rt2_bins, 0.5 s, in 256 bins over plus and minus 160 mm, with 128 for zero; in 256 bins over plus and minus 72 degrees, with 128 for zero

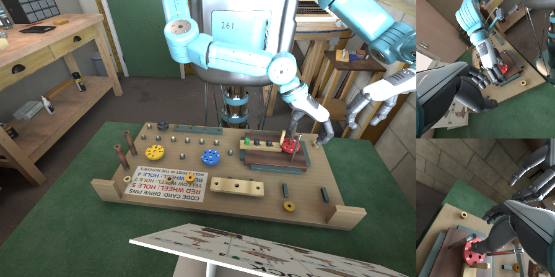R 422 216 892, 0 0 -100, 35 94 0, 63, tips 15 8 125, 24 86 125, 6 86 125. L 459 323 982, 0 0 -100, -20 98 0, 40, tips 15 -19 125, 24 -74 126, 6 -74 125. Base. Camera 925 5 1306, -74 -12 -66, -14 99 -3

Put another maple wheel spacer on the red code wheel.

0 128 104 187 128 128 127 87 128 128 128 128 128 128 128 128 128 112 118 105 127 127 141 195 128 127 128 128 129 128 128 129 128 128 128 128
